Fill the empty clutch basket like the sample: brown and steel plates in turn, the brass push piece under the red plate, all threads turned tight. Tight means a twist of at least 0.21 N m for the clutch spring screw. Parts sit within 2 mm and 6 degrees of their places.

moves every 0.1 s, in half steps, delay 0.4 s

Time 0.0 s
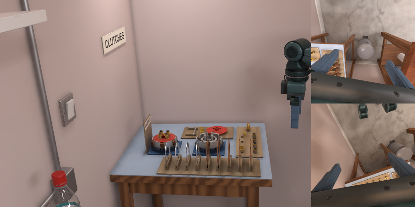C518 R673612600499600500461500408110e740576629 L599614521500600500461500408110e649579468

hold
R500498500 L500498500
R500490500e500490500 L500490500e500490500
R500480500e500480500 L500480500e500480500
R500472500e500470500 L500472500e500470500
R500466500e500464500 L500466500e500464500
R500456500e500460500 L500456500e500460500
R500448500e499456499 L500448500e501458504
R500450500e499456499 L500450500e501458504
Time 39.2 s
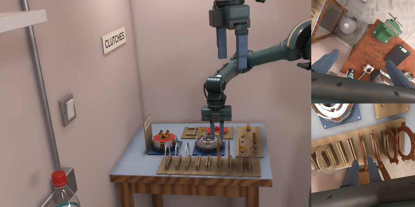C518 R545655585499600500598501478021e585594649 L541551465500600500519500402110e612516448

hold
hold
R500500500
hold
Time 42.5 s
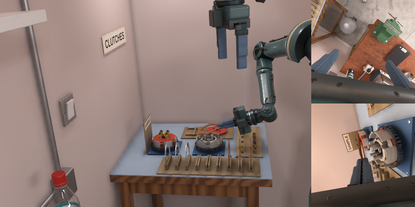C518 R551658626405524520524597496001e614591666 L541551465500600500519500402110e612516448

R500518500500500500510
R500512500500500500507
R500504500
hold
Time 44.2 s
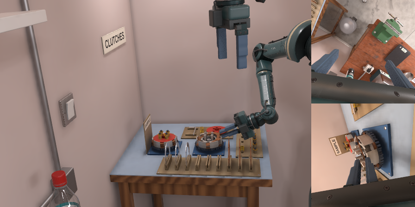C518 R554665626417553518552585490017e614584668 L541551465500600500519500402110e612516448

R503524500
R503514500
R506506500
R508502500
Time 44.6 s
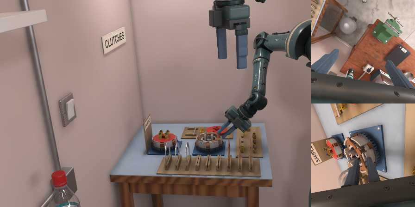C518 R554669626430570515569571486017e615581669 L541551465500600500519500402110e612516448

R510496499
R509490498
R506492497
hold
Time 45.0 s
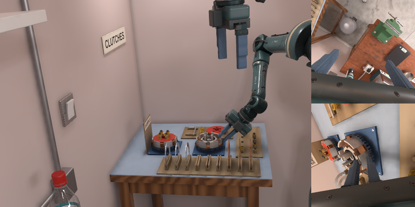C518 R555671626430570515569571486017e614582669 L541551465500600500519500402110e612516448

hold
R500498500
R500480500
R496462498500500497500
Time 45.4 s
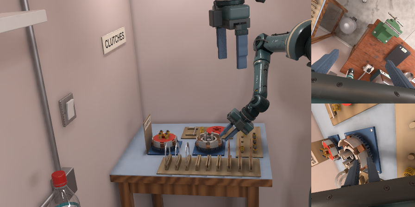C518 R557670625430570515569571486017e615581669 L541551465500600500519500402110e612516448

R477462480499500484500
R454470461496500471503
R438478446492500464500
R429480440491502460500
R427480437491500457500
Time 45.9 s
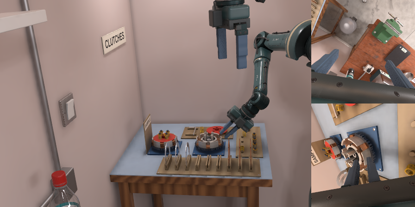C518 R556664625432572515570570486017e616578669 L541551465500600500519500402110e612516448

R425482435491500457500e410538449
R423482433491500457500
R422482435492500459500
R431486441492500464500
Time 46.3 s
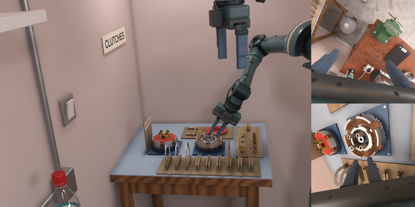C518 R541659613454588511586548481020e604585664 L541551465500600500519499402110e612516448

R442488450493500469500
R455490462494500476500
R470494476497500484500
R488500489
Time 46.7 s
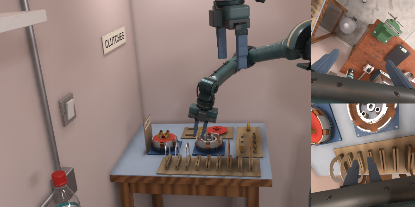C518 R523654598486599503597514479020e583592648 L541551465500600500519499402110e612516449

R494500497
hold
hold
R500514500
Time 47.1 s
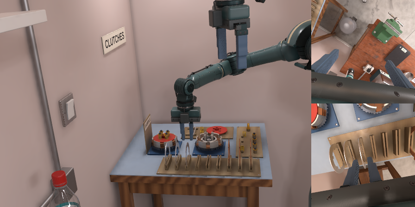C518 R516653592500600500598500479020e575593638 L541551465500600500519499402110e612516449

R501526501
R500528500
R500522500500502500500
R500516500
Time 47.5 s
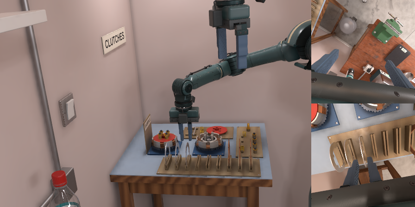C518 R515654592499600500598501479020e575593637 L541551465500600500519500402110e612516449

R500508500499500501479
hold
R501500501500500500500
hold
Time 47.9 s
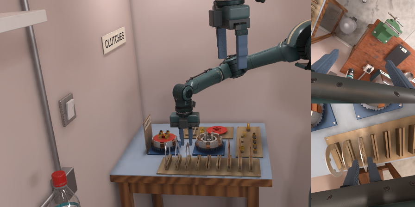C518 R515659592499600500598501478020e575595637 L541551465500600500519500402110e612516449

R500496500
R499476501
R501454504501500504500
R513454518505500520500
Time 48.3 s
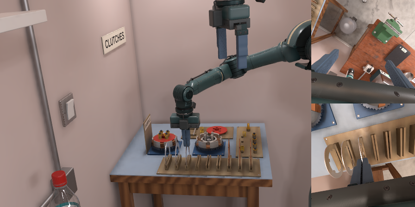C518 R516659592499600500598501478001e575595637 L541551465500600500519500402110e612516449

R528466534508500536500
R540484544510500547500
R546496550510500553500
R550504552512500554500
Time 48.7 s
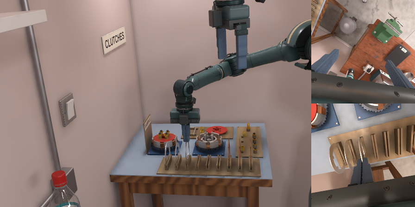C518 R517651594488599503597512479001e577593641 L541551464500600500519500402110e612516449

R553508552513500556500
R555510552512498554500
R554510551510498553500
R553512552510500553500
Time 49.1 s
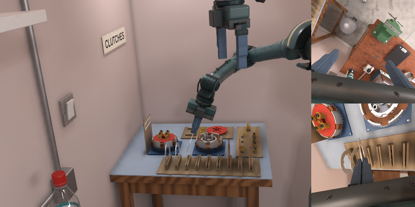C518 R526650604456589511587546481001e594589658 L541551465500600500519500402110e612516449

R551512551510500553500
R550510546512500552500
R549510542510500550500
R541508533507500540500
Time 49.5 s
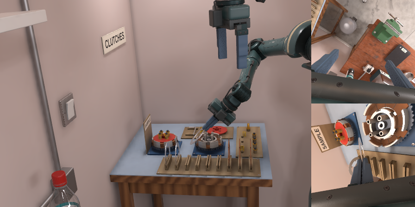C518 R539653616424563517562577487001e609584666 L541551465500600500519500402110e612516449

R527504524504498529500
R514500512503500516500
R506500503503500506500
hold
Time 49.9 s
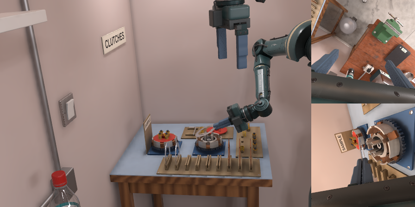C518 R550656625408533520532595493001e614588667 L541551465500600500519500402110e612516448

hold
R497516500501500504500e490516492
R497534500503502506500e484532485
R497536497501500504500
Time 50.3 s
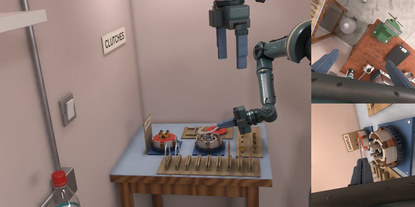C518 R552656626405525520525597495001e614589667 L541551465500600500519500402110e612516449

R499528499500500503500
R500524500
R500520500500500500510
R500512500500500500507
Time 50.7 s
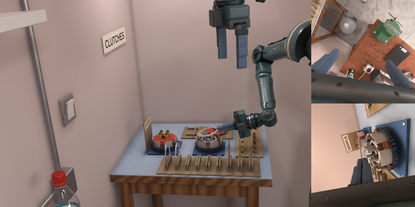C518 R551662626405522521522597496001e612594665 L541551465500600500518500402110e612516448

hold
hold
R503498500
R509500498
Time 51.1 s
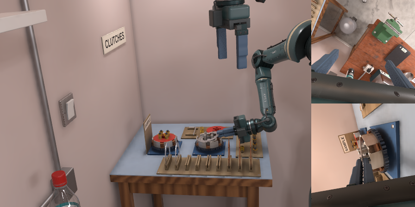C518 R551666626405522521522598496005e611597663 L541551465500600500519500402110e612516448

R514500498
R517500498
R514500498
R509500498
hold
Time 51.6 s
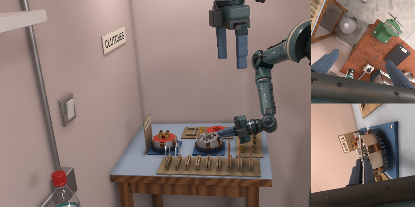C518 R552666626405522521522598496005e612598663 L541551465500600500519500402110e612516448

hold
hold
R500482494498500491500
R504464486495500480516
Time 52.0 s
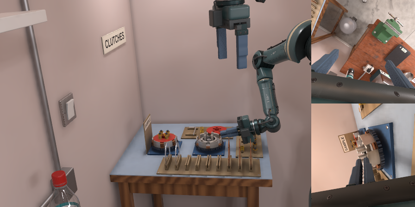C518 R555666626405522521522598496005e612598663 L541551465500600500519500402110e612516448

R506464471492500461500
R506474456490500447500
R508478447487500441500
R511480444487500441500
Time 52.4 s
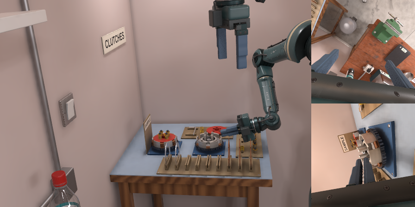C518 R555661624408533521532594494013e613593665 L541551465500600500519500402110e612516448

R510482442487500441500
R510484440487500441500
R506486432487500441500
R504486427487500439500
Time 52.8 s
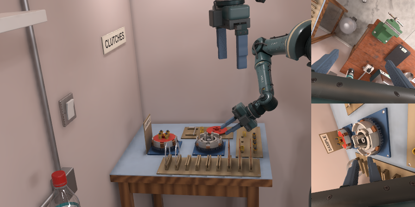C518 R557656613427566517565575486021e613583668 L541551465500600500519499402110e612516448

R498490421487500439500
R494494416487500441500e415532442
R492498432490500453500
R492500453493500469500
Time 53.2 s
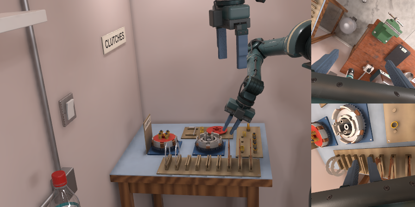C518 R558653599462592509590539480021e603587663 L541551465500600500519499402110e612516448

R498502474495500483500
R500502492
hold
hold
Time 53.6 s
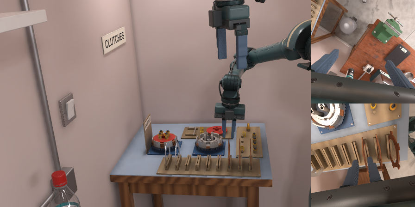C518 R555652583497600500598503479021e588593652 L541551465500600500519500402110e612516448

R501514501
R501524501501500499500
R500526500
R499522499
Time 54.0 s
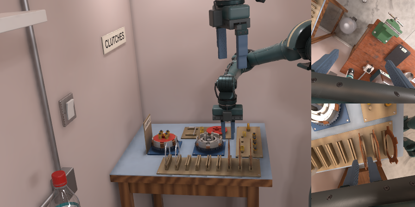C518 R555652583498600500598502479021e587593651 L541551465500600500519500402110e612516448

R500514500
R501508501500500500479
hold
R500500500
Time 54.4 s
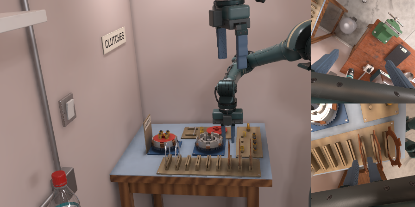C518 R555657583499600501598501479021e587595650 L541551465500600500519500402110e612516448

hold
R500496500
R500474500
R498454504500500503500
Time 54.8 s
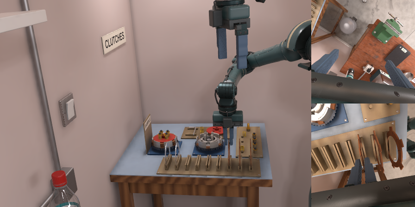C518 R556658583499600501598501479002e587595650 L541551465500600500519500402110e612516448

R491454519505500520500
R481466536508500539500
R481478547510500550500
R482490554513500556500
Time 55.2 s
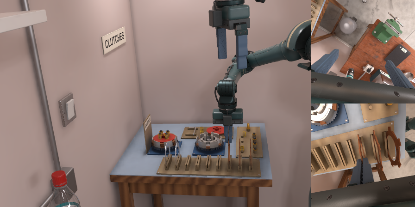C518 R556653583498600500598502479001e587594651 L541551465500600500519500402110e612516448

R482498557511500557500
R484502560511500557500
R488504562511500557500
R490508566513500559500
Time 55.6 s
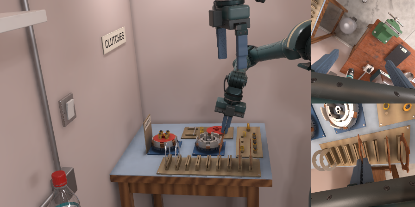C518 R551648595459591510589542481001e595589659 L541551465500600500519500402110e612516448

R492514569513500559500
R498518572511500557500
R504522570510500553500
R508524566510500547500
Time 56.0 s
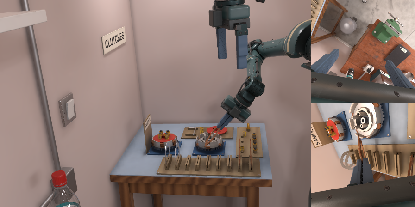C518 R549649609425564517563577487001e608586666 L541551465500600500519500402110e612516448

R509520549507498534500
R508514530505498520500
R504506513502500509500
hold
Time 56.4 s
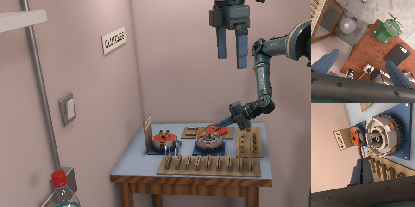C518 R550654622408535521534594493001e613587667 L541551465500600500519500402110e612516448

hold
R500500500
hold
R499508501500500503500
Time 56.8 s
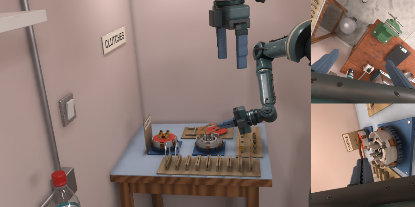C518 R551656626406526520525597495001e614589667 L541551465500600500519500402110e612516448

R499526501503502506500
R500534500503502506500
R500532500501502504500
R500526500e488518489
R500522500
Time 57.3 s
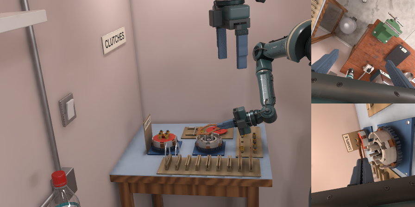C518 R551660627405523521523597496001e613592666 L541551465500600500519500402110e612516448

R500516500500500500510
R500508500500500500507
R500500500
hold
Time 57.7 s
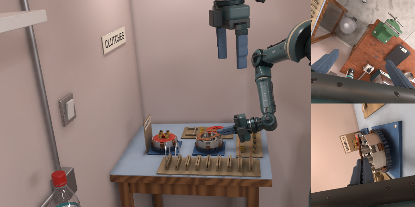C518 R551665627405521522521598496001e611597663 L541551465500600500518500402110e612516448

R507498499498500491500
R521496497494498478500
R523498495492498464510
R510500499490500450500
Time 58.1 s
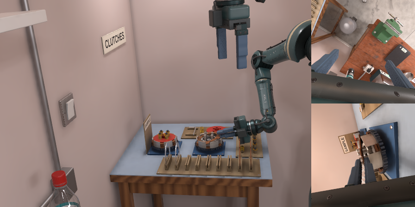C518 R551666627405522522521598496008e611598663 L541551465500600500519500402110e612516448

R499502501489500443500
R497502500488500446500
R500510497492498461500
R501522499497498481500
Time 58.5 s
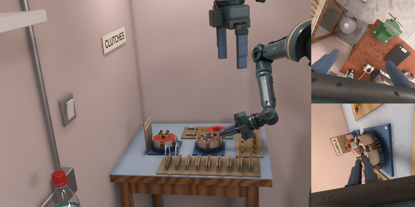C518 R554666626416551519550586490018e613587667 L541551465500600500519500402110e612516448

R501528501
R503520500
R504510499
R507504499
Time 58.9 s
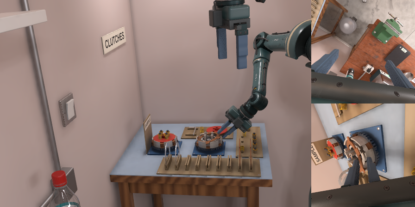C518 R554669626430570515569571487018e615580669 L541551465500600500519500402110e612516448

R510500499
R510496499
R507494499
hold
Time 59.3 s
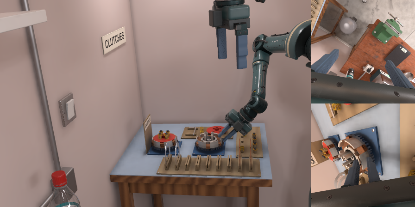C518 R555671626430570515569571487018e614582668 L541551465500600500519500402110e612516448

hold
hold
R500478500
R494456497499502499503
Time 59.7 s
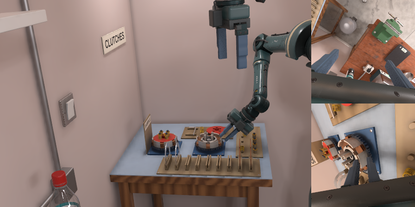C518 R557670625430570515569571487018e615581669 L541551465500600500519500402110e612516448

R468456480497502484500
R441468462493500469500
R422476449492500461500
R414482443492500459500
R411484440491500457500
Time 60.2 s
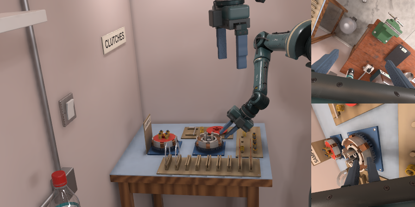C518 R556664625432572516570570485021e615578669 L541551465500600500519500402110e612516448

R411484440491500460500e405536443
R407484439491500460500
R407484442492500461500
R412486445492500464500
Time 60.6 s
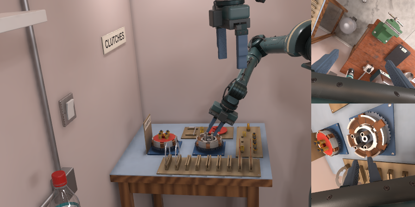C518 R535658612459590510588543481021e602586663 L541551465500600500519499402110e612516448

R422488452493500469500
R444492465495500477500
R463494477496502487500
R481498491497502494500
